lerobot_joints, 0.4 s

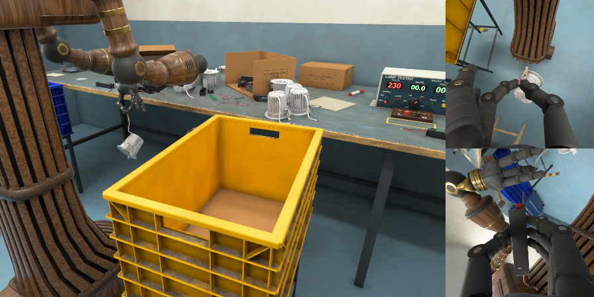R joints 3 4 86 75 -107 124, 392 -53 913, -30 91 -30, -55 -42 -72, 20, tips 0 -20 145, 23 17 146, 0 17 146, -23 18 146. L joints 15 -7 65 14 -109 -74, 405 105 756, -50 -30 -81, -25 95 -20, 0, tips 0 8 144, 23 -78 145, 0 -7 147, -23 -80 145. Torso joints 862. Camera -515 -956 1172, 78 46 -42, 51 -86 0
{"right_j1.pos": 3.1, "right_j2.pos": 3.8, "right_j3.pos": 86.0, "right_j4.pos": 75.4, "right_j5.pos": -107.4, "right_j6.pos": 124.5, "right_grip.pos": 16, "right_thumb_x.pos": 0.0, "right_thumb_y.pos": -20.0, "right_thumb_z.pos": 144.8, "right_index_x.pos": 23.0, "right_index_y.pos": 17.2, "right_index_z.pos": 146.2, "right_middle_x.pos": 0.0, "right_middle_y.pos": 17.5, "right_middle_z.pos": 146.3, "right_ring_x.pos": -23.0, "right_ring_y.pos": 17.7, "right_ring_z.pos": 145.9, "left_j1.pos": 14.6, "left_j2.pos": -6.6, "left_j3.pos": 64.9, "left_j4.pos": 13.9, "left_j5.pos": -109.2, "left_j6.pos": -74.4, "left_grip.pos": 0, "left_thumb_x.pos": 0.0, "left_thumb_y.pos": 8.0, "left_thumb_z.pos": 144.2, "left_index_x.pos": 23.0, "left_index_y.pos": -78.5, "left_index_z.pos": 145.2, "left_middle_x.pos": 0.0, "left_middle_y.pos": -7.0, "left_middle_z.pos": 146.7, "left_ring_x.pos": -23.0, "left_ring_y.pos": -79.8, "left_ring_z.pos": 144.6, "t1.pos": 862.0}

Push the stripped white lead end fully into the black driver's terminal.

{"right_j1.pos": -2.2, "right_j2.pos": 1.8, "right_j3.pos": 83.8, "right_j4.pos": 76.5, "right_j5.pos": -107.4, "right_j6.pos": 137.4, "right_grip.pos": 4, "right_thumb_x.pos": 0.0, "right_thumb_y.pos": 8.3, "right_thumb_z.pos": 132.2, "right_index_x.pos": 23.0, "right_index_y.pos": -1.4, "right_index_z.pos": 138.5, "right_middle_x.pos": 0.0, "right_middle_y.pos": -1.0, "right_middle_z.pos": 138.7, "right_ring_x.pos": -23.0, "right_ring_y.pos": 1.2, "right_ring_z.pos": 139.3, "left_j1.pos": 22.2, "left_j2.pos": -6.9, "left_j3.pos": 39.1, "left_j4.pos": 24.9, "left_j5.pos": -107.8, "left_j6.pos": -62.9, "left_grip.pos": 0, "left_thumb_x.pos": 0.0, "left_thumb_y.pos": -21.4, "left_thumb_z.pos": 125.2, "left_index_x.pos": 23.0, "left_index_y.pos": -78.4, "left_index_z.pos": 145.3, "left_middle_x.pos": 0.0, "left_middle_y.pos": 36.5, "left_middle_z.pos": 112.7, "left_ring_x.pos": -23.0, "left_ring_y.pos": -79.6, "left_ring_z.pos": 144.7, "t1.pos": 862.1}
